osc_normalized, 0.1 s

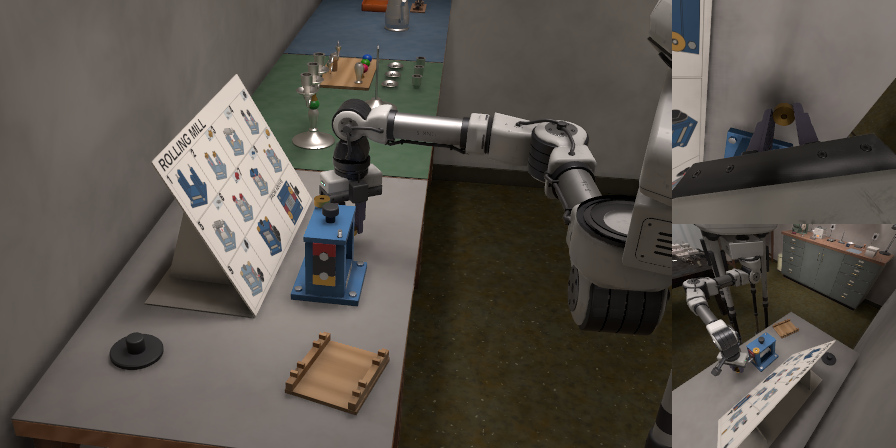R 744 -300 40, 0 0 -100, -67 -74 0, 27. Base. Camera 227 910 788, 36 -79 -49, -91 -42 1

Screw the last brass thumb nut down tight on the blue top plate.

[0.002, 0.004, 0.111, -0.006, 0.003, 0.111, 0.97, 0.000, 0.000, 0.000]
